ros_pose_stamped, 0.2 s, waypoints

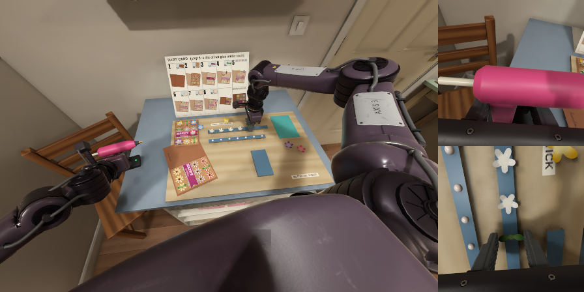R 541 -376 32, 0 -1 -100, 96 -27 0, 35. L 528 206 136, 84 -3 -55, -4 -100 0, 47. Base. Head -23 55. Camera 122 -28 599, 53 -22 -82, -38 -92 0
right_pose: {position: {x: 0.5407, y: -0.3762, z: 0.0324}, orientation: {x: 0.797, y: 0.604, z: -0.001, w: 0.002}}
right_gripper: {position: 0.0354}
left_pose: {position: {x: 0.5284, y: 0.2063, z: 0.1358}, orientation: {x: 0.880, y: -0.017, z: 0.475, w: 0.007}}
left_gripper: {position: 0.0473}
base: {forward: 0.0000, left: 0.0000, turn_left: 0.000}
head: {pan: -0.395, tilt: 0.959}

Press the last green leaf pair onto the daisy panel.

right_pose: {position: {x: 0.5362, y: -0.3573, z: 0.0447}, orientation: {x: 0.797, y: 0.604, z: 0.003, w: -0.002}}
right_gripper: {position: 0.0321}
left_pose: {position: {x: 0.5282, y: 0.2067, z: 0.1362}, orientation: {x: 0.879, y: -0.012, z: 0.477, w: 0.006}}
left_gripper: {position: 0.0463}
base: {forward: -0.0003, left: -0.0001, turn_left: 0.000}
